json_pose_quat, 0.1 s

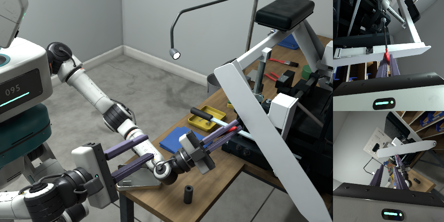R 645 25 1084, 11 99 -7, 47 -11 -88, 36. L 725 355 995, 50 66 56, -74 -2 68, 10. Camera 1056 -463 1632, -48 67 -57, 80 60 4
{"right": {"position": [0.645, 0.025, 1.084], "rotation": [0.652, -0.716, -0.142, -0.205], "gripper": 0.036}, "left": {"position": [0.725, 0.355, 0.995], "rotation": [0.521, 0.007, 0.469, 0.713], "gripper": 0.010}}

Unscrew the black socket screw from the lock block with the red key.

{"right": {"rotation": [0.652, -0.716, -0.143, -0.204]}, "left": {"position": [0.721, 0.357, 0.999], "rotation": [0.555, -0.050, 0.434, 0.708], "gripper": 0.000}}
